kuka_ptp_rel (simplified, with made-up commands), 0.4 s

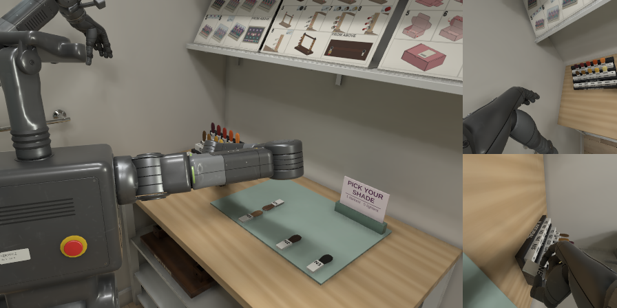R joints 67 99 -76 125 26 -48 19, 428 -525 91, 26 -68 -68, 93 37 -1, 10, tips 18 29 107, 18 64 108, 7 45 63, -10 43 55, -22 42 51. L joints 136 -9 -69 39 89 -90 24, 510 -123 508, 7 -4 -100, -86 50 -8, 96, tips 15 12 123, 21 -106 124, 4 -106 125, -13 -107 122, -28 -104 102. Torso joints 222. Base. Camera -660 -179 650, 87 -30 -39, -31 -95 3

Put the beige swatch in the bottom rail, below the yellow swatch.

R: PTP_REL {A1 -1.60, A2 -15.25, A3 0.43, A4 -9.70, A5 -18.91, A6 -9.33, A7 -1.69}
R: GRIP(0.0)
L: PTP_REL {A1 0.04, A2 0.02, A3 0.01, A4 0.14, A5 0.00, A6 -0.03, A7 0.12}
